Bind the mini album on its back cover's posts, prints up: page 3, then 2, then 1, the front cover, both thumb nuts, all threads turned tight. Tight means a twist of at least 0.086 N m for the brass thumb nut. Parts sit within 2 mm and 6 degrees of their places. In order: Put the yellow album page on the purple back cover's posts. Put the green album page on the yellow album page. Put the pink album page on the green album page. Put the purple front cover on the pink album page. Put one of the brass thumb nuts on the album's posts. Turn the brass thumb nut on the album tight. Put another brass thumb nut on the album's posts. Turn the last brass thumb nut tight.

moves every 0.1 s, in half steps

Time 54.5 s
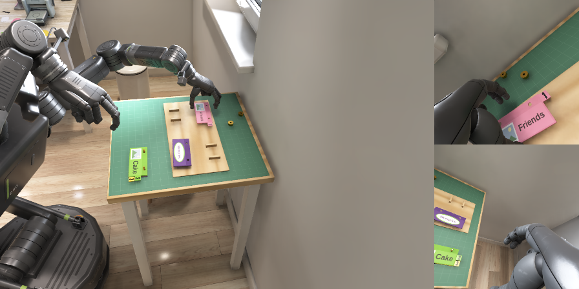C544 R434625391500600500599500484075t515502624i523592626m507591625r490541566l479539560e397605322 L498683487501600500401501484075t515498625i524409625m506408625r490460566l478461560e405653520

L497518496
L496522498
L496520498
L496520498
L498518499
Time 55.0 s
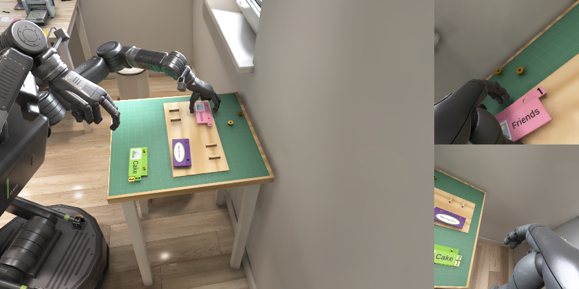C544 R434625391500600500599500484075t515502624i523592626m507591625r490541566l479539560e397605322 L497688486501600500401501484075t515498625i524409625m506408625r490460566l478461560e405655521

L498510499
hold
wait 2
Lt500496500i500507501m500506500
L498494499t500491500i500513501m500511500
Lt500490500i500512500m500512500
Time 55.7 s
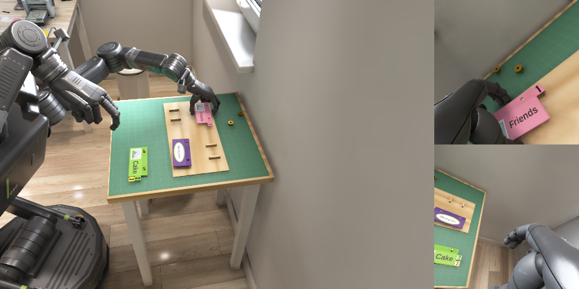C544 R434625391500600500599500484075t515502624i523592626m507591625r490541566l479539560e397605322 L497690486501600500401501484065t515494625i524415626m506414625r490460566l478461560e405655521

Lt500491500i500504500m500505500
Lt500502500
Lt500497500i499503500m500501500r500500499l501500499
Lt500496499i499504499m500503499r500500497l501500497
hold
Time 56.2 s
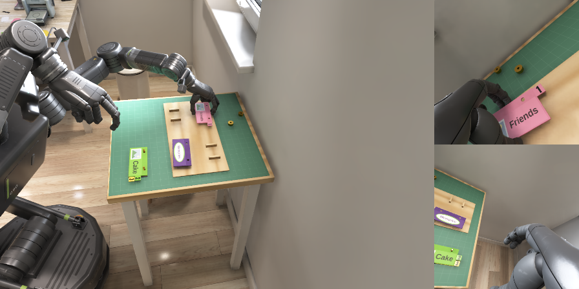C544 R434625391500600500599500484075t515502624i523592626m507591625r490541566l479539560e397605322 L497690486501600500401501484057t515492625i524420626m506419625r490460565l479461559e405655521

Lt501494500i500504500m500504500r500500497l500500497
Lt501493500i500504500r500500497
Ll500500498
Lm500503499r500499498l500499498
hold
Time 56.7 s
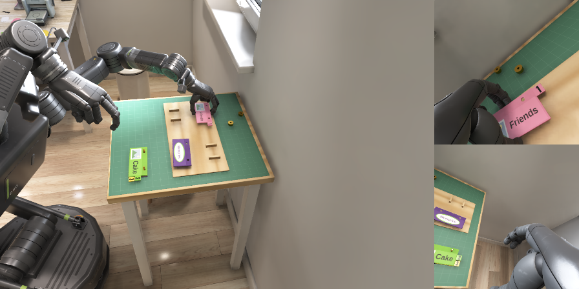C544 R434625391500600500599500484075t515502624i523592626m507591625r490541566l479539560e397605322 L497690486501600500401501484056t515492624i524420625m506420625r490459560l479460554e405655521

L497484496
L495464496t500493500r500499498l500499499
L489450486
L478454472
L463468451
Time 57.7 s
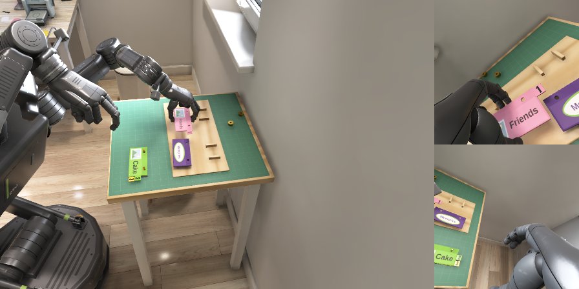C544 R434625391500600500599500484075t515502624i523592626m507591625r490541566l479539560e397605322 L478680461502600501401502483056t515492624i524420625m506420625r490458558l478459553e406650520

L432498412e523476480
L432498412e527466471
L431498412
L431498412
L431498412
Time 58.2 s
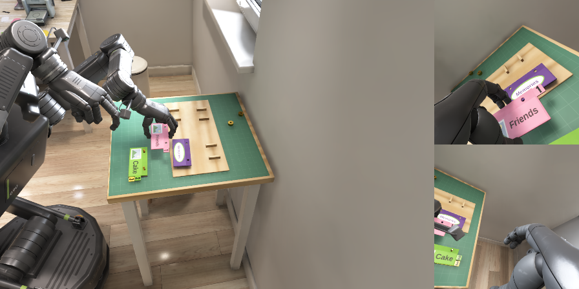C544 R434625391500600500599500484075t515502624i523592626m507591625r490541566l479539560e397605322 L460681438502600501401502483056t515492624i524420625m506420625r490458558l478459553e414642511

L431500413502498501500e545454439
L437504419e543454434
L443508428e537462436
L459518447499500502500
L476526471
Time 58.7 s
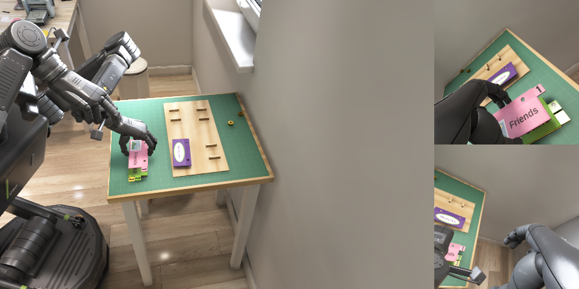C544 R434625391500600500599500484075t515502624i523592626m507591625r490541566l479539560e397605322 L446684421501600502402502482056t515492624i524420625m506420625r490458558l478459553e424632495

L490524489
hold
hold
hold
L498502499
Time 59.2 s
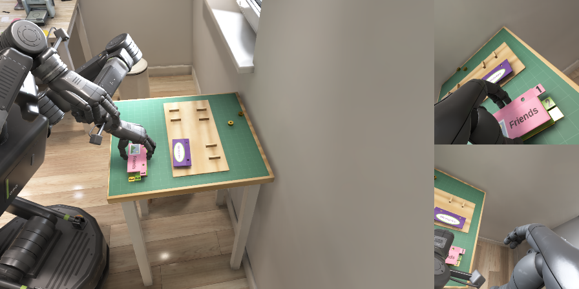C544 R434625391500600500599500484075t515502624i523592626m507591625r490541566l479539560e397605322 L446687420501600502402501482056t515492624i524420625m506420625r490458558l478459553e426633493

L498506499497500501500
L497508501
L497506501
L498506499
L499508497
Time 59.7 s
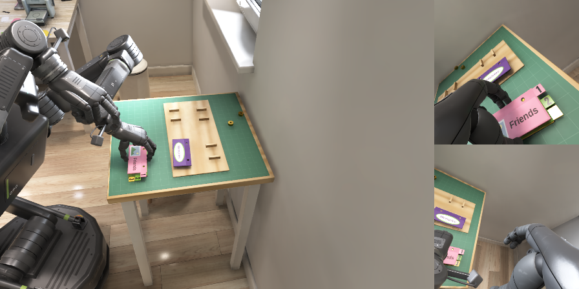C544 R434625391500600500599500484075t515502624i523592626m507591625r490541566l479539560e397605322 L446689420501600501402501482056t515492624i524420625m506420625r490458558l478459553e426635494

L499512497
L496514498
L496510498
hold
L498498499
hold
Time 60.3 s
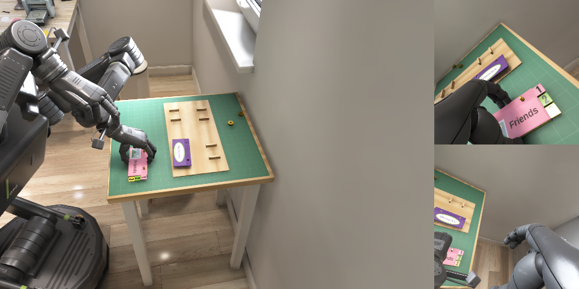C544 R434625391500600500599500484075t515502624i523592626m507591625r490541566l479539560e397605322 L446692420501600501402501482056t515492624i524420625m506420625r490458558l478459553e427636494

R497502496 Lt500495500i500503500m500502500
R499516484 L498496499t500498500i500501500m500501500
R500532469 Lt500501500i500499500m500499500
R501552452 L499494497t500501500i500499500m500499500
R502568441 L499490497t500502500i500498500m500498500
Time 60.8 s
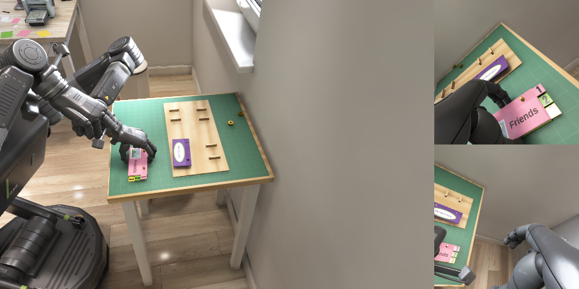C544 R434632386500600500599500484075t515502624i523592626m507591625r490541566l479539560e398609315 L446692420501600501402501482059t515493624i524419625m507419625r490458558l478459553e427636494

R503576435 L498478499t500502500i500497500m500497500
R501578434 L500464500t500505500i500493500m500493500r500500501l500500501
R500578431 L508452502t500506500i500490500m500491500r500502503e485480508
R501576429 L520450505t500503500m500493500r500503504l500500503
R498568426 L539460512l501502504
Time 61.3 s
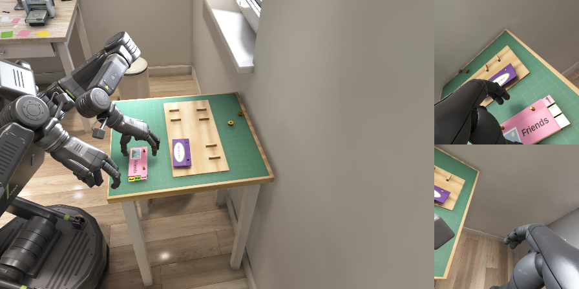C544 R435655366500600500599500484075t515502624i523592626m507591625r490541566l479539560e398622295 L449682421501600501402501482075t515499624i524409626m507409625r490461562l478459555e424632495

R493562421500498500500 L559472520500502500500r500500502
R486552413500496500500e452556419 L576482526r500500502l501501503
R480542408500494500500e435556418 L585488527501504498500l500500502
R473526405500494500500e424558422 L587488526r500500502
R469518403500494500500e414556430 L585492527499502497500
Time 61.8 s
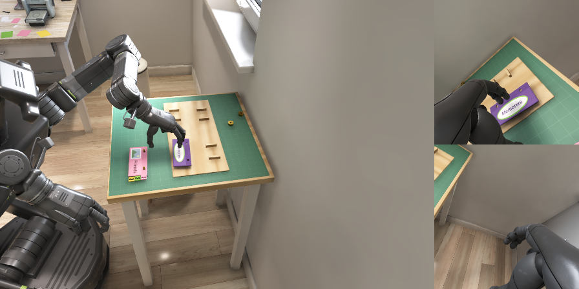C544 R432666345500600500599500488075t515502624i523592626m507591625r490541566l479539560e384637274 L468678427500600501401501485075t515498624i524408626m507409625r490461564l479461559e423637499

R469508407500494500500 L573500524499502497500r500499501
R469506416500494500500 L557512521r500499501
R476504435497494501500 L533522509
R484502455 L515524505
R491498478500498500500 L504516502
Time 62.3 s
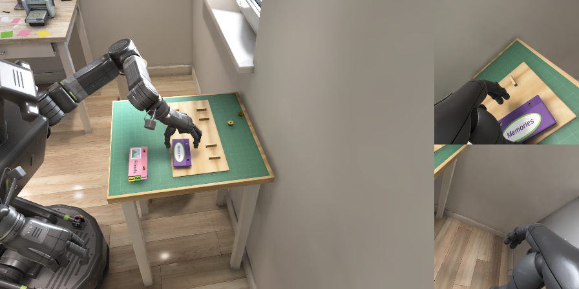C544 R425669325500600500600500493075t515502624i523592626m507591625r490541566l479539560e364649263 L481682431501600501401501486075t515498624i524408626m507409625r491460566l479461559e425641500

R495498493
hold
hold
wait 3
R499496502
hold
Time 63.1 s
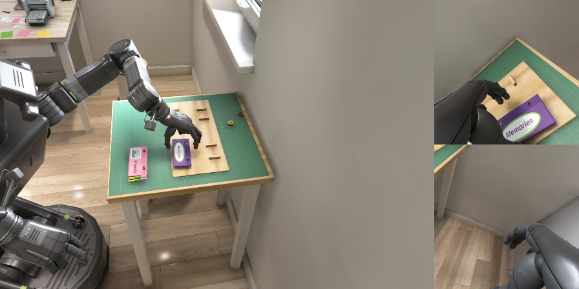C544 R425669324500600500600500493075t515502624i523592626m507591625r490541566l479539560e363650262 L481683431501600501401502486075t515498624i524408626m507409625r491460566l479461559e425642500

R499498502
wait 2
L499508502
L499518502e501506503
L499524502e502506501
L497522501e501506503
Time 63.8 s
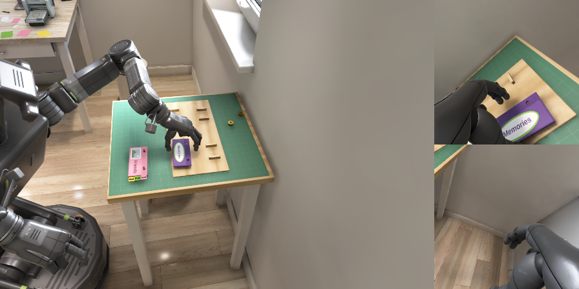C544 R425669324500600500600500493075t515502624i523592626m507591625r490541566l479539560e363650262 L481686431502600501401502486075t515498624i524408626m507409625r491460566l479461559e425642501

L497520501
L497516501
L497510501
hold
hold
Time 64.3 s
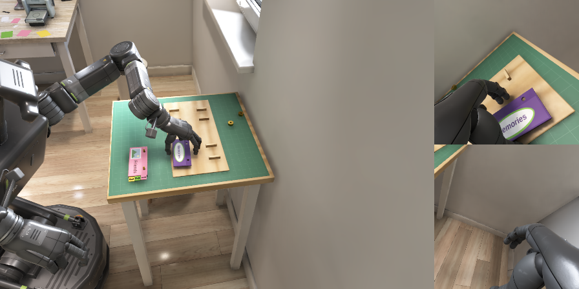C544 R425669324500600500600500493075t515502624i523592626m507591625r490541566l479539560e363650262 L481690431502600501401502486075t515498624i524408626m507409625r491460566l479461559e425644501

hold
Lt500494500i500505500m500506500
Lt500489500i500511500m500511500
Lt500488500i500511500m500512500
Lt500498500i499500500m500501500
Lt500495500i499500500m500501499r500500498l500500498
Lr500500497
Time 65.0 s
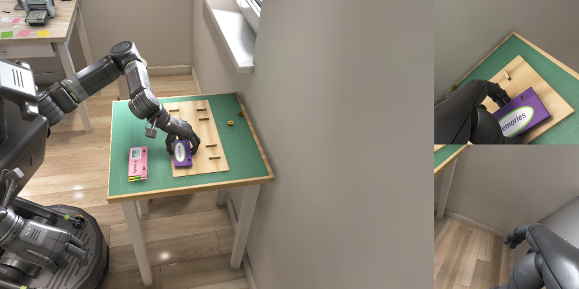C544 R425669324500600500600500493075t515502624i523592626m507591625r490541566l479539560e363650262 L481690431501600501401502486058t515489624i523416626m507417625r491460565l479460558e425644501

Lt500494500i500503500m500504500l501500497
Li500503500m500505500r500500497
Lr500500497l500500498
Lt500494499l500500498
Lr499499498l500499498
L497486501
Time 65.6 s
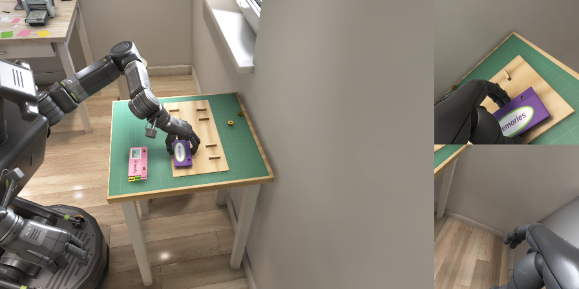C544 R425669324500600500600500493075t515502624i523592626m507591625r490541566l479539560e363650262 L481690431501600501401502486056t515489624i523417626m507418625r490460560l479460554e425644501

L496464500
L484452497t500494500r500499499l500500499
L467454491
L443470484e493478497
L420486477e492478498
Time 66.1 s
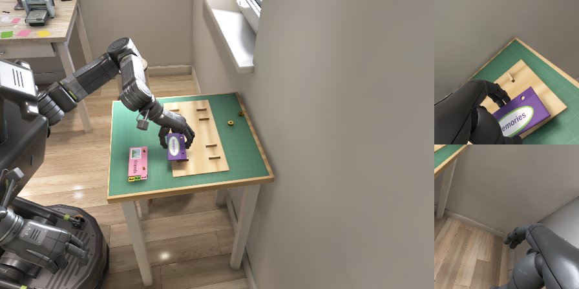C544 R425669324500600500600500493075t515502624i523592626m507591625r490541566l479539560e363650262 L475681429502600500401502486057t515489624i523417626m507418626r490459559l478460553e424640501

L402496473499498502500e495478493
L395500469
L403504471
L412510475
L435518482
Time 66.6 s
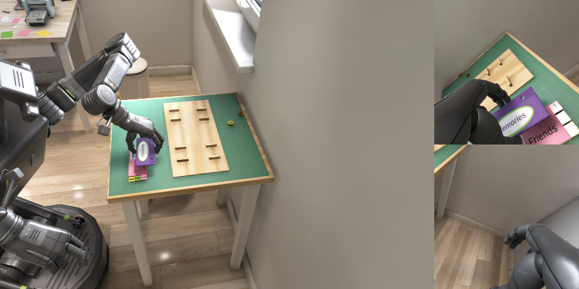C544 R425669324500600500600500493075t515502624i523592626m507591625r490541566l479539560e363650262 L450682422502600500401502485057t515489624i523417626m507418626r490458559l478460553e423634497

L462526491
L484524497
L496512500
hold
hold
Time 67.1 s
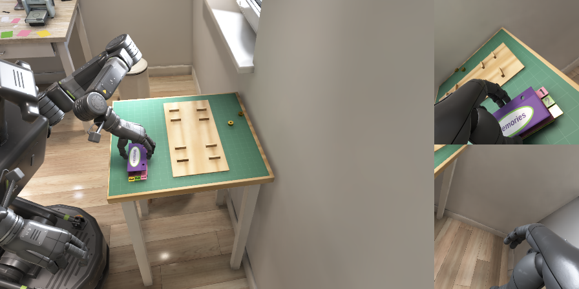C544 R425669324500600500600500493075t515502624i523592626m507591625r490541566l479539560e363650262 L445686420501600500401501485057t515489624i523417626m507418626r490458559l478460553e425635496

hold
hold
hold
L499500502500498500500
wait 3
L497500501503500499500
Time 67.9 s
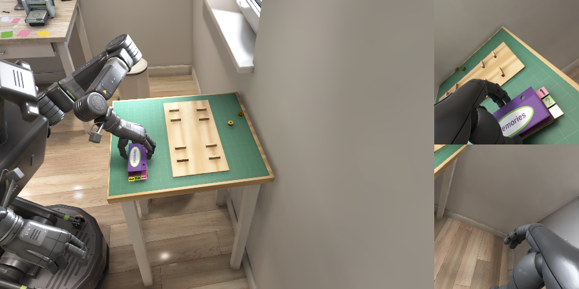C544 R425669324500600500600500493075t515502624i523592626m507591625r490541566l479539560e363650262 L445687420501600500401501484057t515489624i523417626m507418626r490458559l478460553e425635495

L497502501
L497504501503500499500e501494494
L497506501
L497506501
L499508502
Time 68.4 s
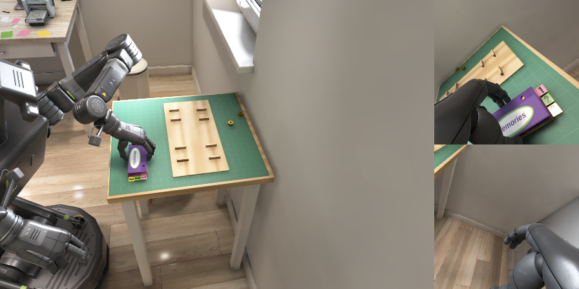C544 R425669324500600500600500493075t515502624i523592626m507591625r490541566l479539560e363650262 L445689420501600502401502484057t515489624i523417626m507418626r490458559l478460553e426634494

L499512502
L497514501
L497510501
hold
hold
hold
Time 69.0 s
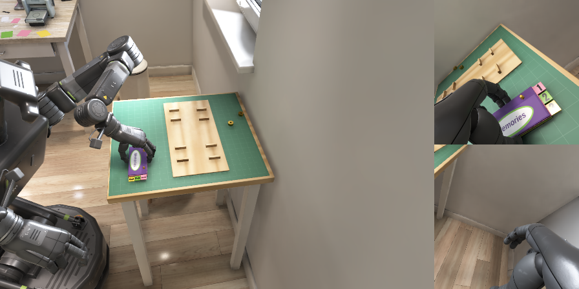C544 R425669324500600500600500493075t515502624i523592626m507591625r490541566l479539560e363650262 L445691421501600502401502484056t515489624i523417626m507418626r490458559l478460553e427635494

R496500522501496498500 L500496500t500497500i500501500m500502500
R494504546501492498500 Lt500501500i500501500m500501500
R492508572502486496500 L497494501i500499500m500499500
R492510587503482495500e545474517 L497490501t500501500i500498500m500498500
R489512597505478494500 L499474502t500502500i500497500m500497500
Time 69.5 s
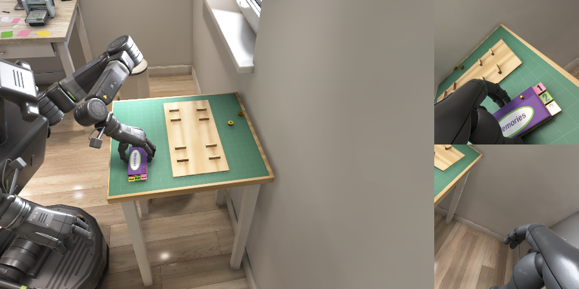C544 R424671338502600502600498502075t515502624i523592626m507591625r490541566l479539560e371646265 L445690420501600502401501484059t515491624i523416626m507416626r490458559l478460553e426635494

R489512601505478494500 L503458504t500503500i500496500m500497500
R492512600504478495500 L515454514500498500500t500505500i500496500m500495500r500500502l500500502
R495512602504478495500e573472546 L533458525500496500500t500503500l501502503
R495512602507478495500e570474553 L554472539500492500500m500498500l501502503e483512532
R494512601507478495500e570478558 L572486553500490500500r500500502l501501503e481518535
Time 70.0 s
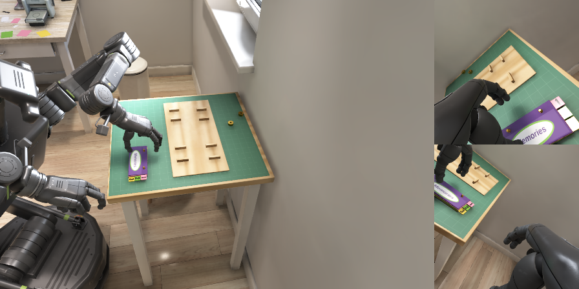C544 R422674364506600507597492522075t515502624i523592626m507591625r490541566l479539560e389638277 L452681425501600502402501481068t515495624i523411626m507411626r490459561l479461556e423634499

R487512600507478495500e568480561 L584492560500490500500
R484514599506478496500 L589496565498490499500r500500502l500500502
R483512596506478496500 L591496564499488497500r500500502
R483512596506478496500 L591498564501488498500r500500502l500500501
R485512595507478495500 L590494563501488498500r500500502l500500501
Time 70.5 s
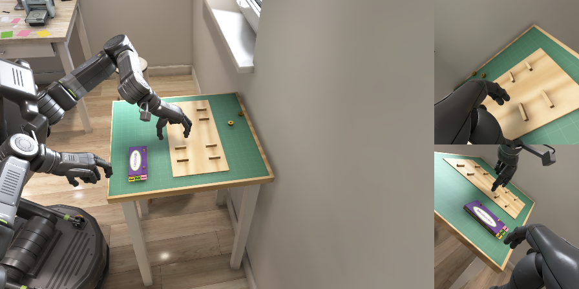C544 R419678391508599513591487540075t515502624i523592626m507591625r490541566l479539560e406634296 L476680442500600502404501471069t515495624i523411626m507411626r490459564l479461559e419641506

R488514594509478495500e548502576 L588494562498488499500
R490520582508482497500 L587494559498490499500r500501501e506506496
R492526563505486498500 L589496560501490498500r500501501
R493530537504492497500 L590490558502488496500
R497532516503496499500 L590496558499488497500
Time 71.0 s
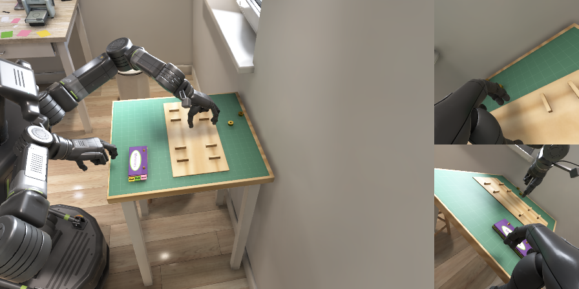C544 R417684410508598519583483552075t515502624i523592626m507591625r490541566l479539560e417635312 L497679457500600501407500463069t515495624i523411626m507411626r490460566l478461559e421643505

R498520504 L590494558499488497500
L588496558501490498500
L577502552501490498500
L565512545499492497500e531504464
L542522527499494497500
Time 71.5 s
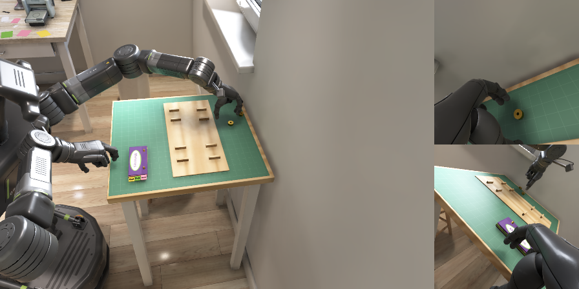C544 R417687411508598520583483553075t515502624i523592626m507591625r490541566l479539560e418637313 L521681474499600500412499453069t515495624i523411626m507411626r490460566l478461559e429645497

L522526510
L507518499
L500504496
L497496496
hold
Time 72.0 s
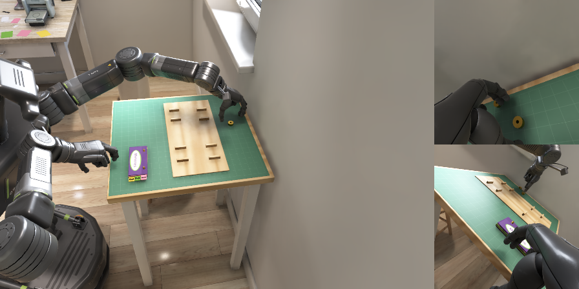C544 R417687411508598520583483553075t515502624i523592626m507591625r490541566l479539560e418637313 L525685475500600500412500452069t515495624i523411626m507411626r490460566l478461559e430646496

hold
hold
L497496496
R497498496 L496494494
hold
hold
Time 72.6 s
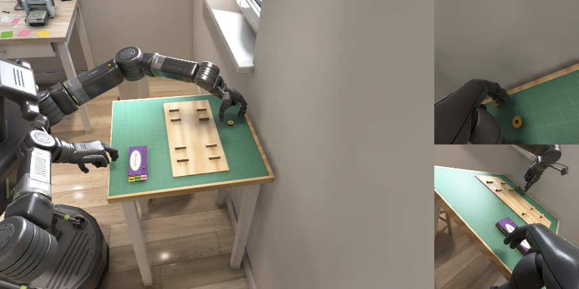C544 R417687411508598520583483553075t515502624i523592626m507591625r490541566l479539560e418637313 L524685475500600500412500452069t515495624i523411626m507411626r490460566l478461559e430646496

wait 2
Rt516509502i501509498m500504500r500499501
Rt543531496i502525492m499515500r500498515l500499506
Rt555557479i502534485m499540493r496523547l496507529
Rt537573460i502534480m498547485r493575547l486541543
R498498499t496573454i501523484m499537482r492603510l480577521
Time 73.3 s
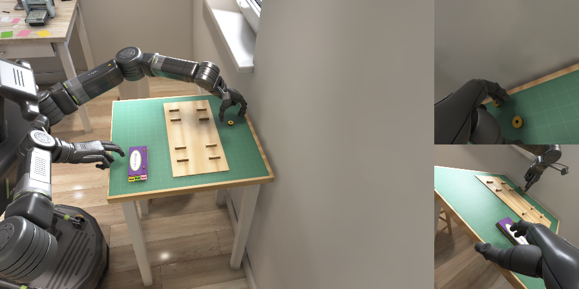C544 R417687411508598520583483553063t569544613i525622615m506622623r488549603l480542581e418637313 L524685475500600500412500452069t515495624i523411626m507411626r490460566l478461559e430646496

Rt485545470i500510492r496578483l484568498
Rt484521486i501508492m500510490l496541481
Rt491506497i501506494m499506493r500508492l501513489
R498500499l501506494 L498498499t500497500i500502500m500503500
R498514499l501503497 L498502499t500491500i500507500m500508500
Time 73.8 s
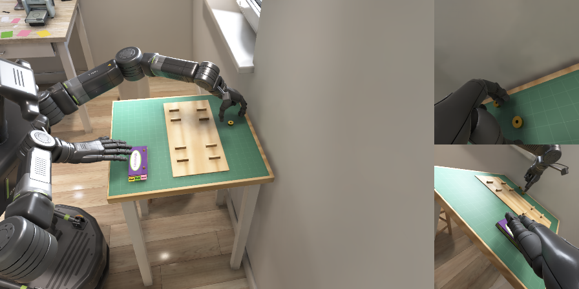C544 R417688411508598520583483553030t556603575i527643597m504653602r482644598l460621587e418637313 L525685475500600500412500452068t515495624i523412626m507412626r490460566l478461559e430646496

R496528498m500501500 L496508498t500488500i500511500m500512500
R496536498 L496512498t500488500i500511500m500512500
R498536499 L496512498t500499500i500503500m500501500
R498530499 L496510498t500496500i500502500m500503499r500500499l500499499
R496526498 L496510498t500501500i500503500m500504500r500500501l500499500
